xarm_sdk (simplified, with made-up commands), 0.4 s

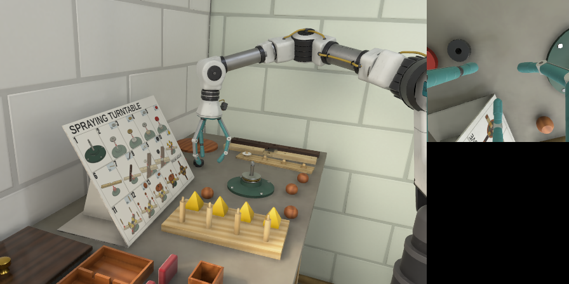R 619 -282 859, 0 1 -100, -54 84 1, 68, tips 0 -41 199, 35 20 199, -35 20 199. Base. Camera 425 805 1270, 15 -94 -30, -98 -17 5
arm.set_servo_cartesian([619.3, -282.0, 858.9, 179.7, 0.3, -147.3])
arm.set_gripper_position(333)
arm.move_thumb(0.0, -40.9, 199.5)
arm.move_index(35.0, 20.5, 199.0)
arm.move_middle(-35.0, 20.2, 199.4)
base.move(0.0, 0.0, 0.0)

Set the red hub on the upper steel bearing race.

arm.set_servo_cartesian([706.3, -349.2, 853.1, 180.0, 0.1, -141.2])
arm.set_gripper_position(334)
arm.move_thumb(0.0, -41.1, 199.5)
arm.move_index(34.5, 20.2, 199.0)
arm.move_middle(-35.3, 20.3, 199.4)
